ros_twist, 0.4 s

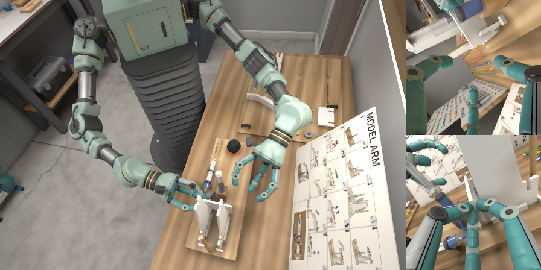R 727 -18 90, 61 77 -21, 32 -48 -82, 2, tips 0 -8 146, 11 6 147, -6 2 145. L 765 118 146, 47 -76 -46, -33 33 -89, 69, tips 0 43 147, 36 -21 146, -37 -21 147. Base. Camera 1010 -6 799, -59 7 -81, 30 94 -13

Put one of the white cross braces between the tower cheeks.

right_twist: {linear: {x: 0.001, y: 0.001, z: -0.032}, angular: {x: 0.00, y: 0.00, z: 0.00}}
right_gripper: {position: 0.000}
right_thumb: {thumb_x: 0.000, thumb_y: -0.015, thumb_z: 0.010}
right_index: {index_x: 0.023, index_y: 0.012, index_z: 0.017}
right_middle: {middle_x: -0.018, middle_y: 0.008, middle_z: 0.014}
left_twist: {linear: {x: 0.000, y: 0.000, z: 0.000}, angular: {x: 0.00, y: 0.00, z: 0.00}}
left_gripper: {position: 0.070}
left_thumb: {thumb_x: 0.000, thumb_y: 0.000, thumb_z: 0.000}
left_index: {index_x: 0.000, index_y: 0.000, index_z: 0.000}
left_middle: {middle_x: 0.000, middle_y: 0.000, middle_z: 0.000}
cmd_vel: {linear: {x: 0.000, y: 0.000}, angular: {z: 0.000}}
